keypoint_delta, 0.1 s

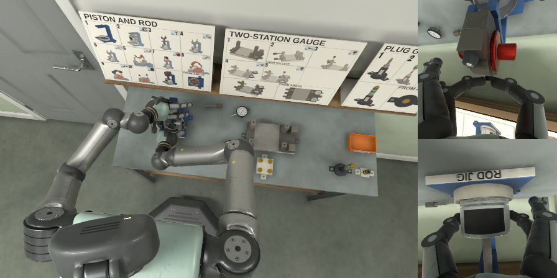R -167 1250 428, 11 49 86, -99 1 12, 77, tips 0 -52 145, 23 78 145, 0 43 145, -23 77 145. L -155 1087 464, 37 69 63, -89 8 44, 7, tips 0 15 129, 23 -82 143, 0 -10 131, -23 -85 142. Base. Camera 1307, 0 96 27, 100 0 0

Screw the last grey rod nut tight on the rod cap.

R500500500485500502515500498t500514500i500501500m500480497r500501500 L479502518551499468532501464t500492496i500504502m500510494r500501500 B500500500
